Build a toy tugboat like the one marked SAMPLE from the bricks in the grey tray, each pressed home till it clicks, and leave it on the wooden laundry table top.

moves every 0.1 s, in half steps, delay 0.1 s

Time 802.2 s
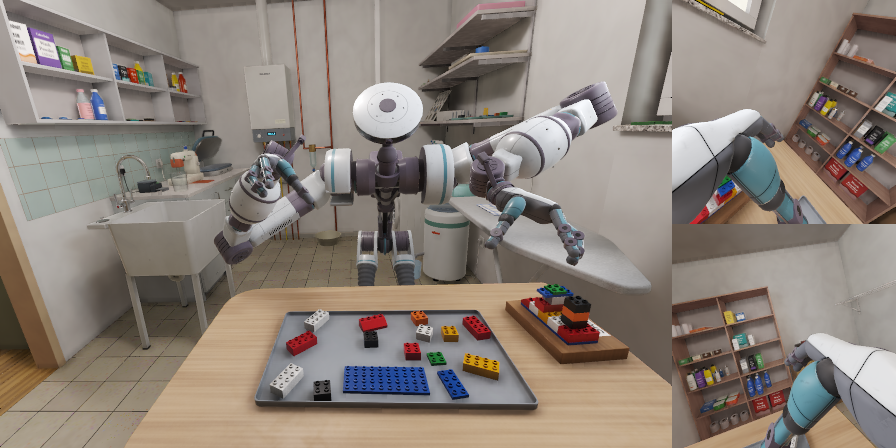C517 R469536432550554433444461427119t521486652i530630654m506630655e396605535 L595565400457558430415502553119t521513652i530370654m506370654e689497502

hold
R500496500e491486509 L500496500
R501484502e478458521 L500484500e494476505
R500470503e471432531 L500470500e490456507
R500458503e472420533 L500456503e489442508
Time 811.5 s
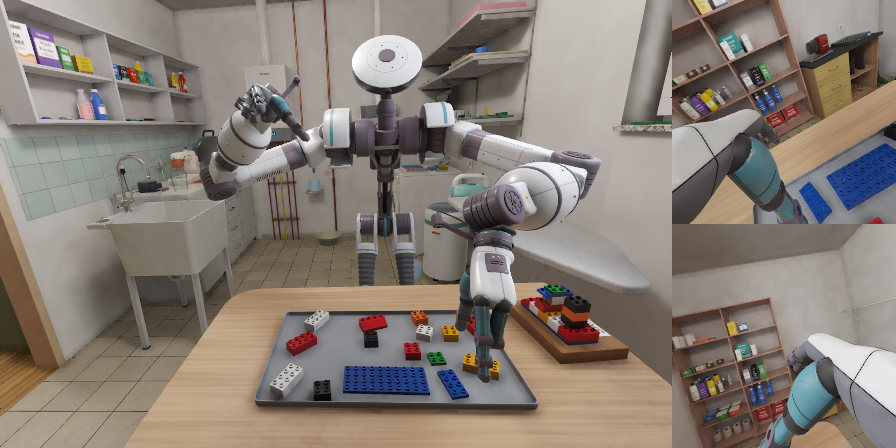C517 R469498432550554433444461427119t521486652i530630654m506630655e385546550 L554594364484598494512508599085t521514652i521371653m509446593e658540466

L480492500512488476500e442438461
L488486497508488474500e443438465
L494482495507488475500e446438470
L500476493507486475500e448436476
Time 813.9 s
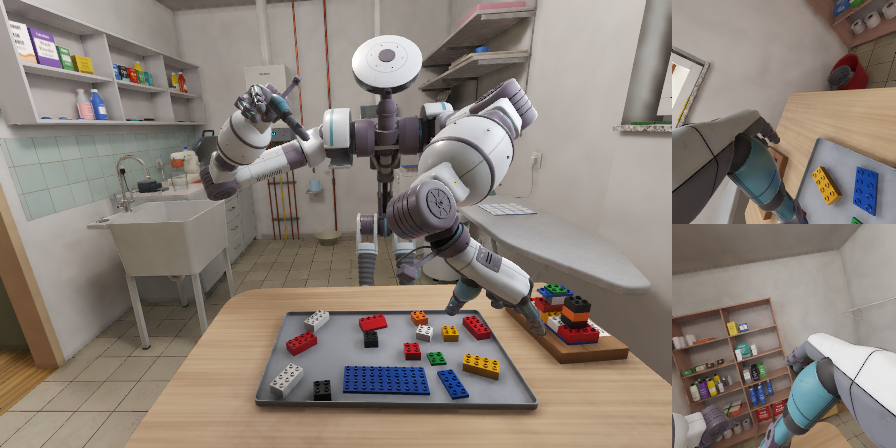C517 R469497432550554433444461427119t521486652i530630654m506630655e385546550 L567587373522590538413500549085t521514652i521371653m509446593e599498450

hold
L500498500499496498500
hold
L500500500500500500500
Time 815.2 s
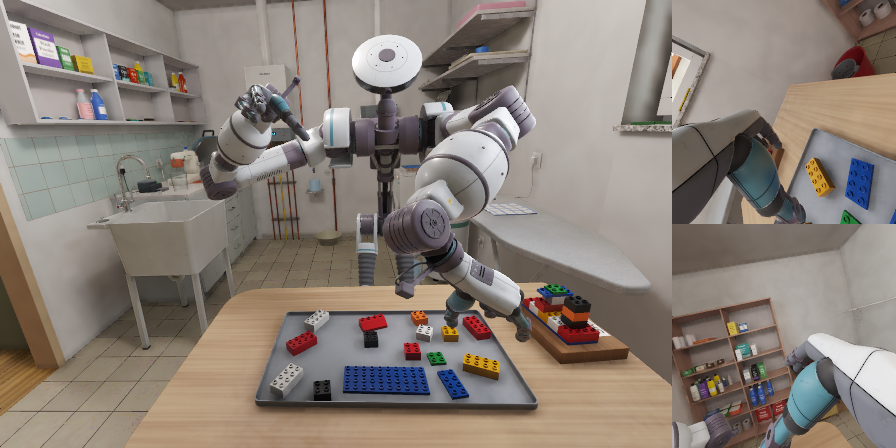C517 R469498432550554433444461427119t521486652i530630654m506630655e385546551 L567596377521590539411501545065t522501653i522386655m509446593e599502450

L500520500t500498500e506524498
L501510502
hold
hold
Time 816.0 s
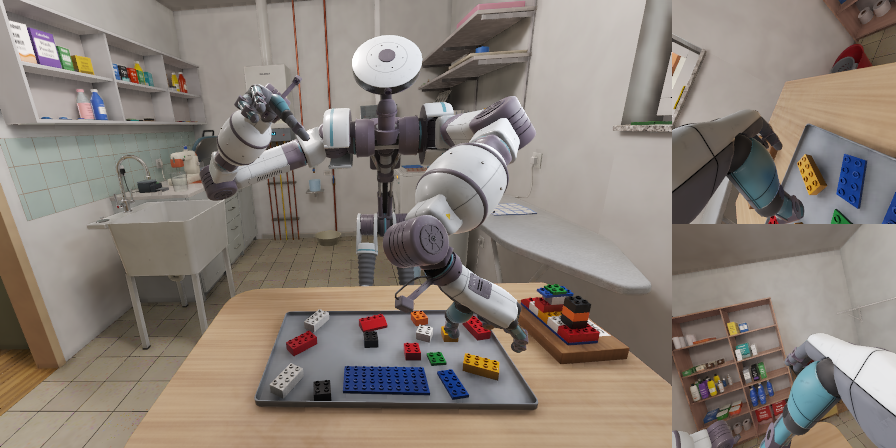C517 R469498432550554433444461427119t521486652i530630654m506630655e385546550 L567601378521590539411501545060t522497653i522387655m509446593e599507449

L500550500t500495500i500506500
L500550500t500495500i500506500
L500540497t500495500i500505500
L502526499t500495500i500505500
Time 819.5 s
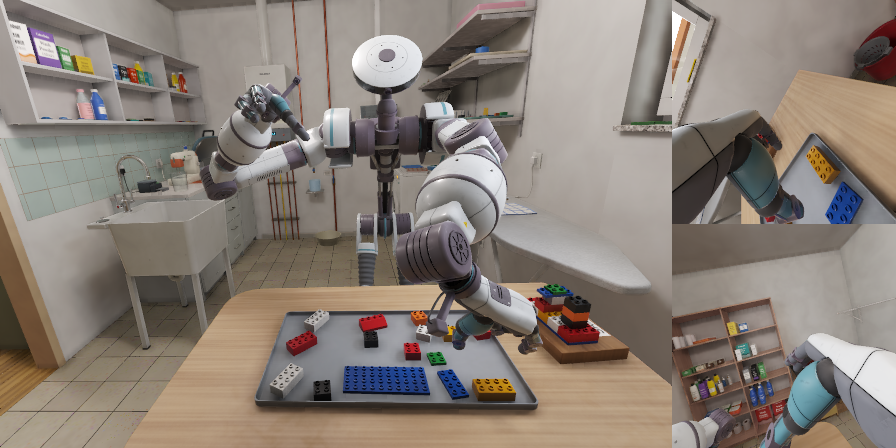C517 R469498432550554433444461427119t521486652i530630654m506630655e385546550 L567600370508590544401501517060t521497653i521387655m509446593e585518450

L498502487499492498500
Le430544526
hold
L500500500e485512506
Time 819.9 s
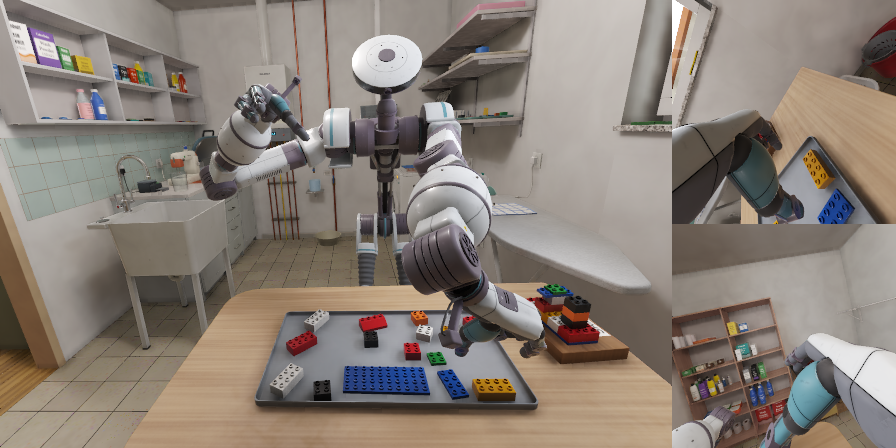C517 R469498432550554433444461427119t521486652i530630654m506630655e385546551 L567600367506590544401501511060t521497653i521387655m509446593e567530456

Le496504501
hold
hold
L500492500e537470483
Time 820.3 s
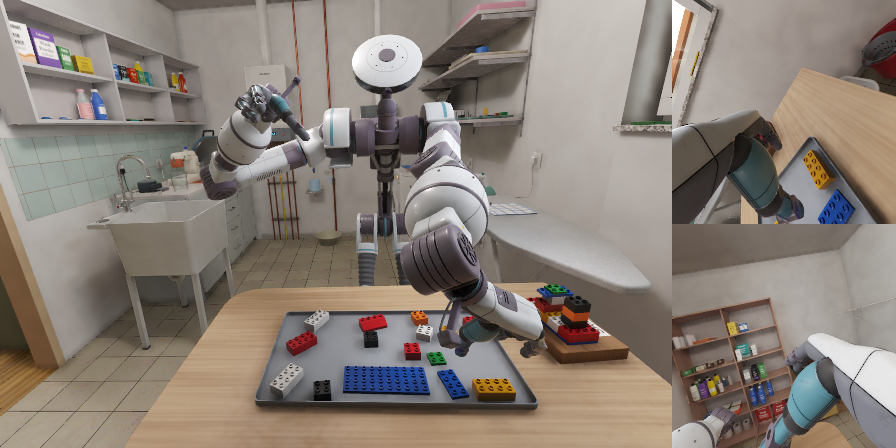C517 R469498432550554433444461427119t521486652i530630654m506630655e385545551 L567600367507590544401502512060t521497653i521387655m509446593e565531456

L500482500497498502500e575438470
L494470499489496505500e594420469
L486472501483496507500
L467478499475494510500
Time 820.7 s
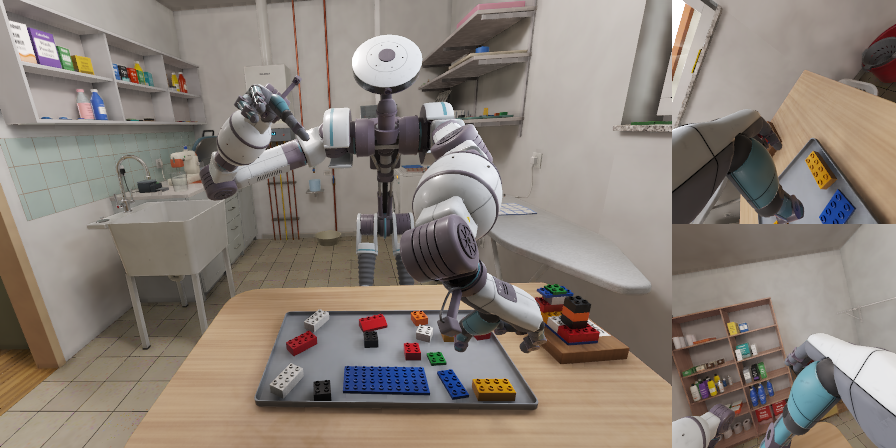C517 R469498431550554433444461427119t521486652i530630654m506630655e385546551 L566596367505592539401500510060t521497653i521387655m509446593e577521452

L455490496469492512500
L452500495471492511500
L460510497475492510500
L473518497480494510500
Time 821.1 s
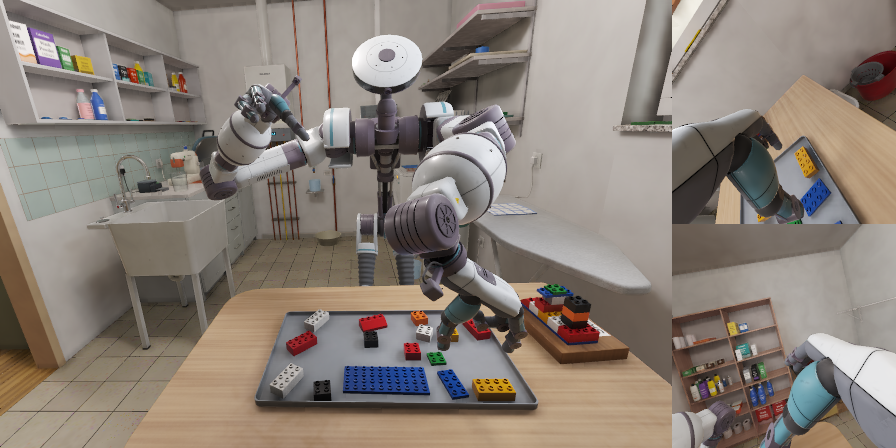C517 R469498432550554433444461427119t521486652i530630654m506630655e385546551 L556595365497598520400495506060t521497653i521387655m509446593e589511450

L486522498483496507500
L492520499489498505500e513496498
L496516501
L498508501
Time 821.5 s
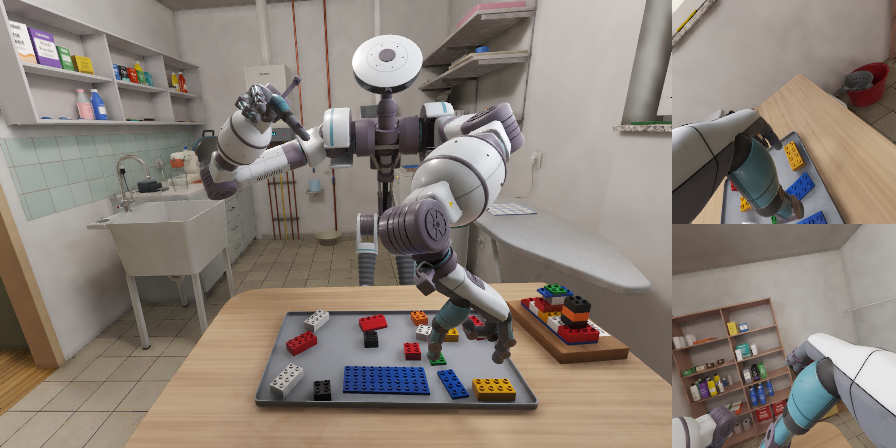C517 R469498432550554433444461427119t521486652i530630654m506630655e385546551 L553599364492599510400491504060t521497653i521387655m509446593e594510449

L500504500
hold
hold
L503512500
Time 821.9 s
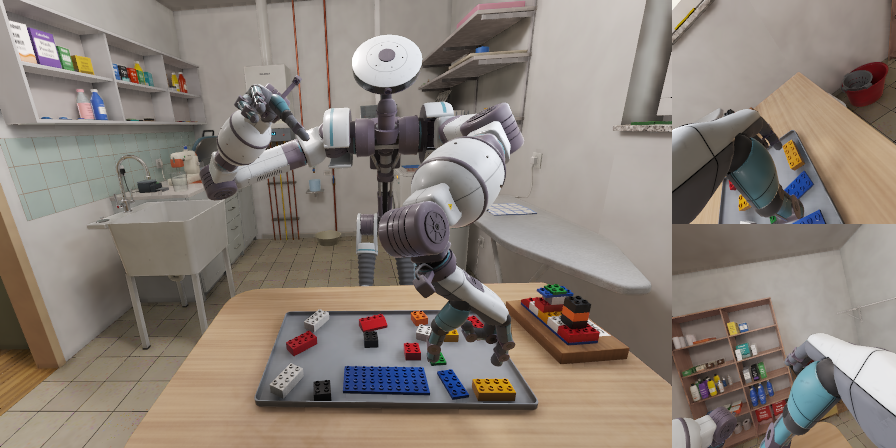C517 R469498432550554433444461427119t521486652i530630654m506630655e385546551 L553600364492599510400491504060t521497653i521387655m509446593e594510449

L503524500
L502540499
L499544498
L499538498
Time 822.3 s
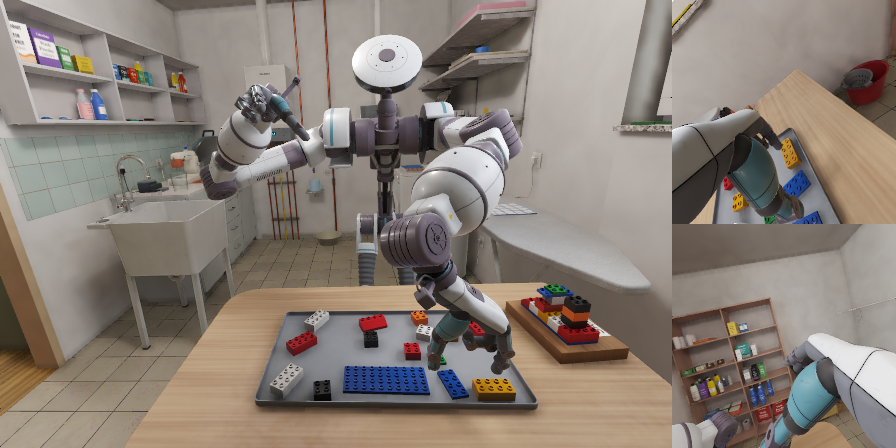C517 R469498432550554433444461427119t521486652i530630654m506630655e385545551 L553605364492599510400491504060t521497653i521387655m509446593e593513449

L498524501
L499508506
L501504512
L501504522e520484498
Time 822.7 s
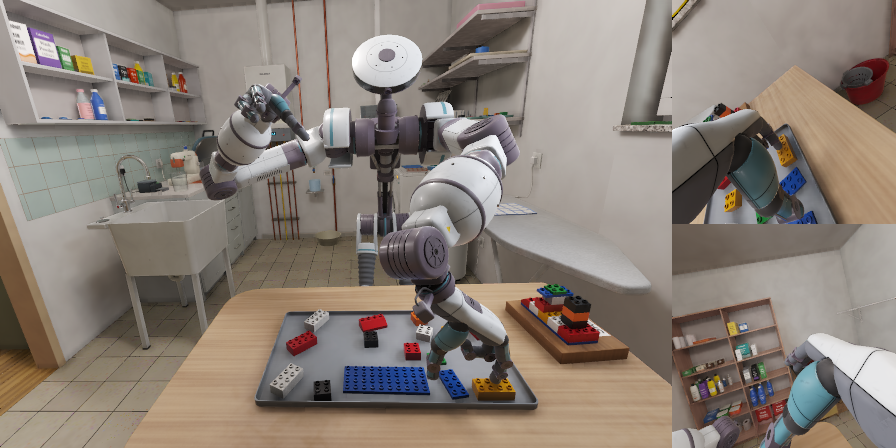C517 R469498432550554433444461427119t521486652i530630654m506630655e385545551 L553609365492599510400492504061t521497653i521387654m509446593e592517450

L500504527i500501500
L502504533
L501504536
L500504537
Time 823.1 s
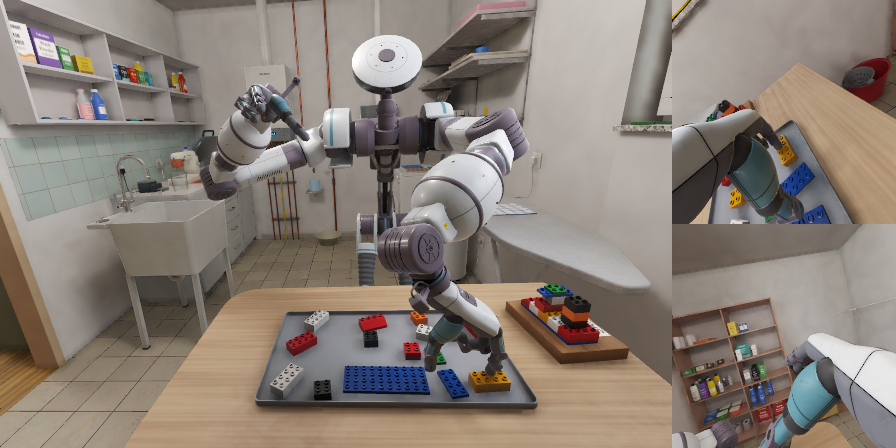C517 R469498432550554433444461427119t521486652i530630654m506630655e385546551 L553609371493599509400492505061t521497653i521387654m509446593e597513449

L501504536
L500504534
L501504532
L499504526
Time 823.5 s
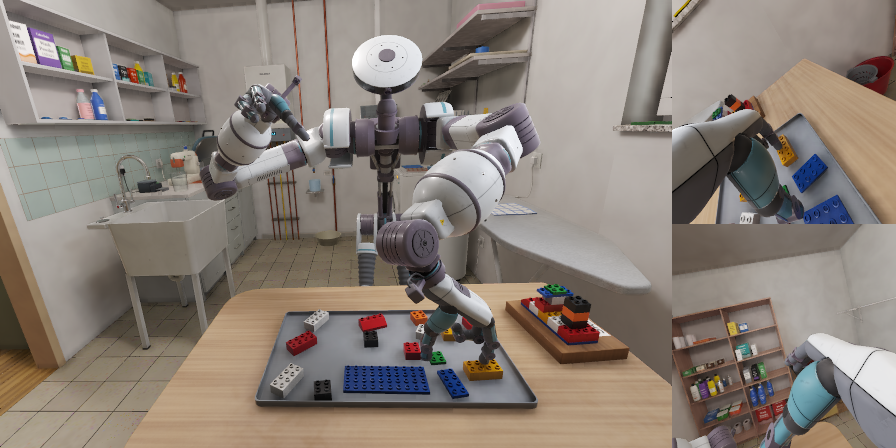C517 R469498432550554433444461427119t521486652i530630654m506630655e385546551 L553609377493599509400492505061t521497653i521387654m509446593e603511449

L500502517e514490502
L501496509e508488501
L502488503i500501501
L510480500502500499500
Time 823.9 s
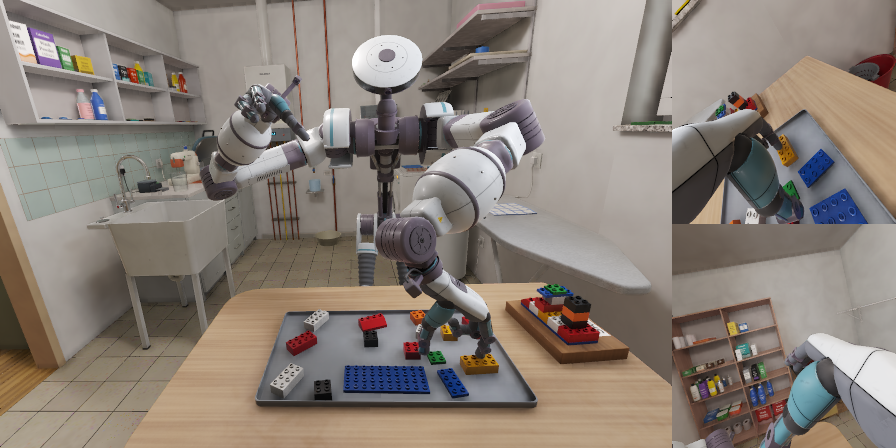C517 R469498432550554433444461427119t521486652i530630654m506630655e385546551 L553609381492599509400492505060t521497653i521387655m509446593e606509449

L522478499499500496500
L536486499499500491500i500500499
L546494499499500488500
L545498497502500489500
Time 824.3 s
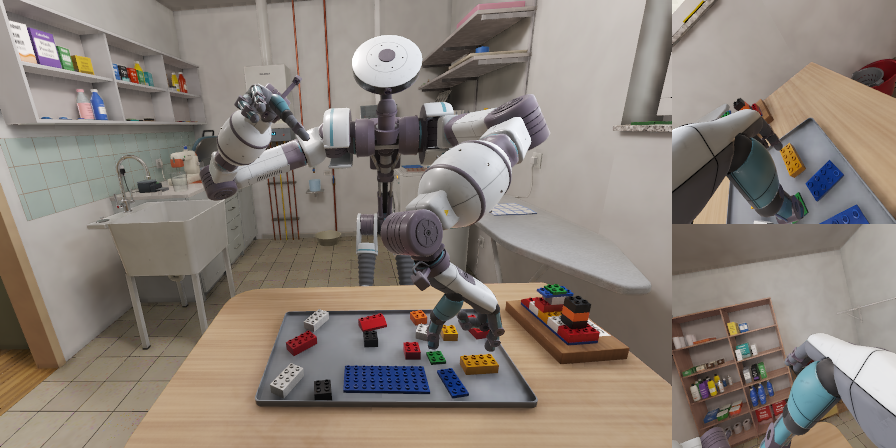C517 R469497432550554433444461427119t521486652i530630654m506630655e385546551 L559605380496600509400496505060t521497653i522388655m509446593e608506449

L538498497500500490500i500499500e508492501
L526500498e506490501
L514500499
hold
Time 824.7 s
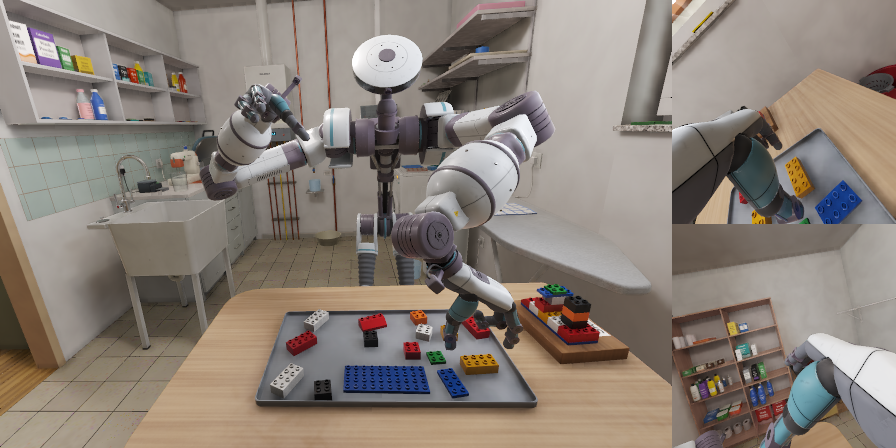C517 R469498432550554433444461427119t521486652i530630654m506630655e385546551 L566605380502600509400501505061t521497653i521387654m509446593e611504450

hold
L500500500
hold
L500502500500498500500t500498500i500503500
L500504500500496500500t500495500i500506500
L500510500500492500500t500495500i500506500
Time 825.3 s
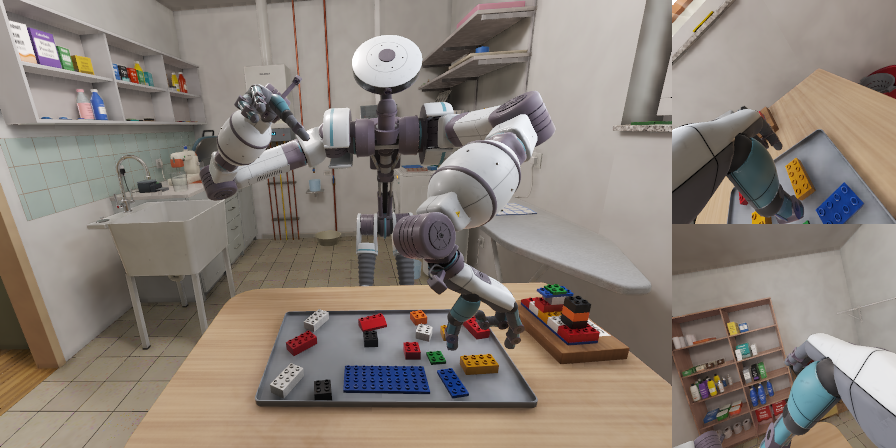C517 R469498432550554433444461427119t521486652i530630654m506630655e385546551 L567605380502600509400501504059t521496653i522389654m509446593e611504450

L499520498500490500500t500495500i500506500
L499530498500490500500t500495500i500506500
L499536498t500495500i500506500
L500536500t500496500i500505500
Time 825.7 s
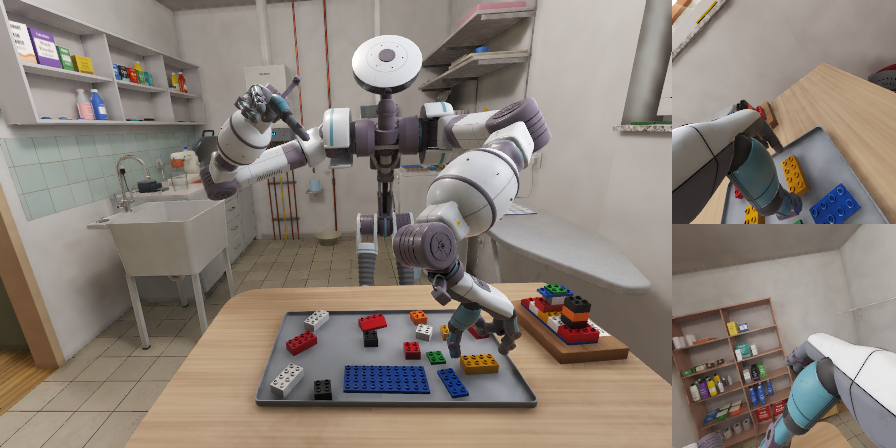C517 R469498432550554433444461427119t521486652i530630654m506630655e385546551 L566610380501600509400501497048t522490653i522397654m509446593e609508449

L500526500t500496500i500505500
L500516500t500495500i500505500
L500508500i500505500
Lt500496500i500505500
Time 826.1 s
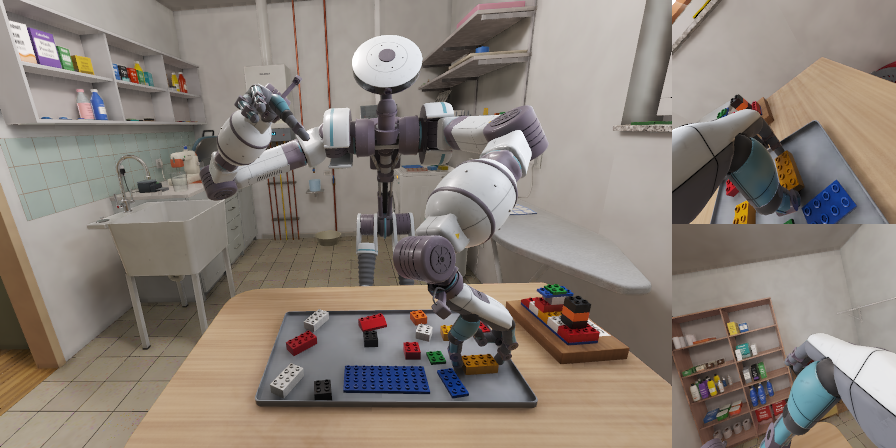C517 R469498432550554433444461427119t521486652i530630654m506630655e385546551 L567615380501600509400501497041t522486653i522402654m509446593e608512449

Lt500489499i501510499m500500499
Lt501477497i503522496m500500496
Lt502467494i505532493
Lm500500496
Lt503466493i505533492m500500496
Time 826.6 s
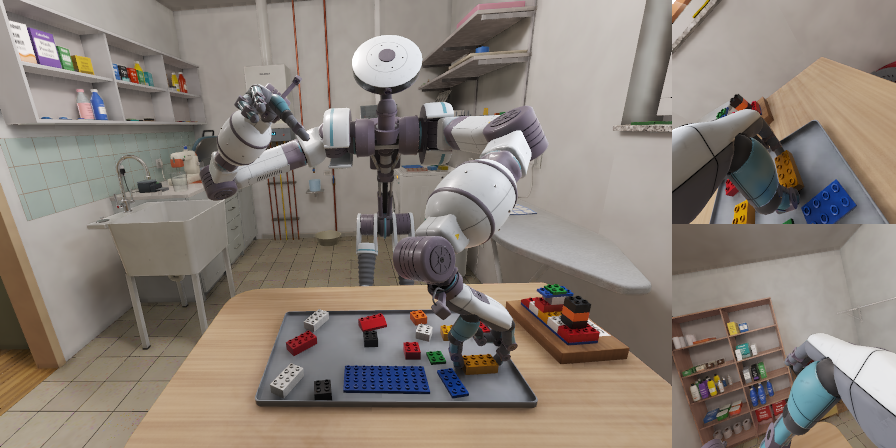C517 R469498432550554433444461427119t521486652i530630654m506630655e385546551 L567615380501600509400501497037t521483653i522405654m509446589e608513449

L500494500t503465493m500500496
L500486500m500500496
L499474498500502500500e500478500
L496470498500506500500m500500496
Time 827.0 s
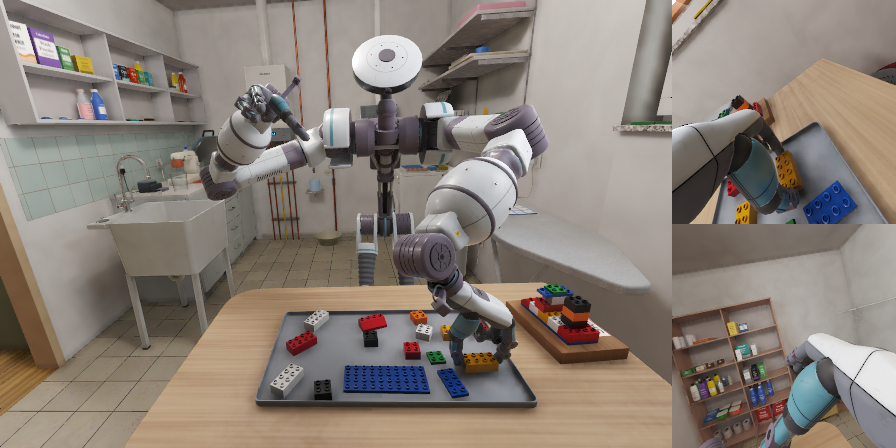C517 R469498432550554433444461427119t521486652i530630654m506630655e385546551 L567613380501600509400501497037t521483653i522406654m509446584e608512449

L490468500500514500500
L484474499502520499500m500499497
L479478498502526499500
L473484497500530500500
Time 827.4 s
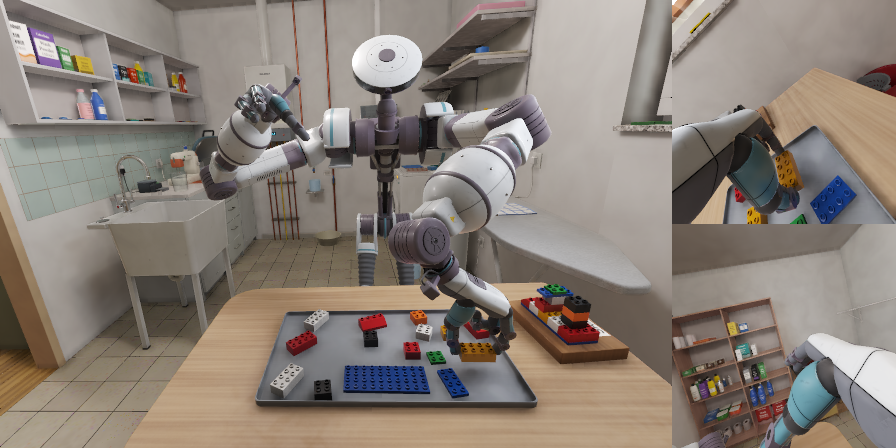C517 R469498432550554433444461427119t521486652i530630654m506630655e385546551 L565607379502600509400502506037t521483653i522406654m509445580e609506450

L469486495500534500500
L468490496500536500500e494476502
L466494497500538500500
L465492496498538501500
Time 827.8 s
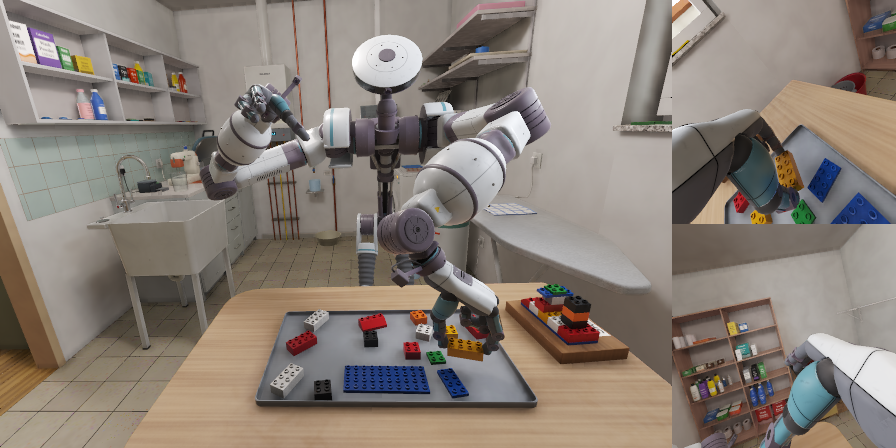C517 R469498432550554433444461427119t521486652i530630654m506630655e385546551 L558604379505600508406502533037t521483653i522406654m509445580e608502450

L463496497498536501500
L463496497500536500500t505465493m500500499
L465500496500538500500e498486501
L465500496500538500500e498486501
